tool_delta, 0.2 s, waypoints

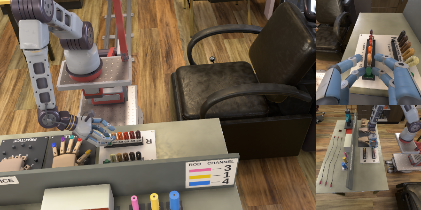R -247 1024 898, 77 63 12, 16 0 -99, 28, tips 18 -22 147, 18 22 146, -18 14 145, -18 -13 145. Camera 1077, -4 69 72, 100 5 0

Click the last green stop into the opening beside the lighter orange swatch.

R493500506499500501501t500500500i500500500m500487495r500512495
